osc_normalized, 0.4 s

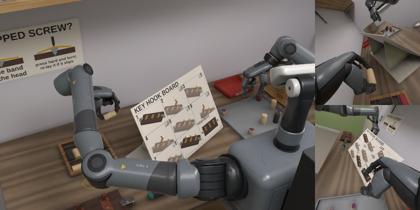R 446 -222 986, -20 12 -97, 46 89 1, 20, tips 17 21 124, 26 72 125, 6 43 74, -13 40 66. L 605 320 960, 0 -16 -99, -26 95 -16, 29, tips 17 -15 124, 26 -75 125, 6 -45 63, -14 -43 57. Base. Camera -441 627 1793, 72 -35 -60, -43 -90 1

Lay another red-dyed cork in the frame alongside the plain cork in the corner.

[-0.293, -0.384, -0.324, -0.088, -0.238, 0.356, 0.58, 0.000, 0.000, 0.000, 0.000, 0.000, 0.000, 0.000, 0.000, 0.000, 0.000, 0.000, 0.000, -0.091, 0.181, -0.368, 0.186, -0.009, -0.089, 0.73, 0.000, 0.000, 0.000, 0.000, 0.000, 0.000, 0.000, 0.000, 0.000, 0.000, 0.000, 0.000, 0.000, 0.000, 0.000]
